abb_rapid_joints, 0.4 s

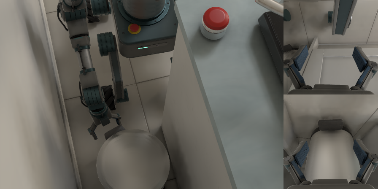R joints 11 5 -3 93 12 -50 -20, 399 -220 161, 35 12 -93, -33 94 0, 96. L joints -3 4 -25 132 -12 -97 22, 245 123 322, 0 0 -100, 0 100 0, 96. Torso joints 9. Base. Camera 944 -212 1910, -36 8 -93, 19 98 1
T_ROB_R: MoveAbsJ [11.2,5.2,-2.9,93.0,11.7,-49.5,-19.8], vmax, fine, tool0;
T_ROB_R: g_MoveTo 95.7;
T_ROB_L: MoveAbsJ [-3.4,4.3,-25.1,132.0,-11.6,-96.5,21.5], vmax, fine, tool0;
T_ROB_L: g_MoveTo 96.0;
Set_torso [8.8];
Set_base [0.0,0.0,0.0];

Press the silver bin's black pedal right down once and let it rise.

Stop;
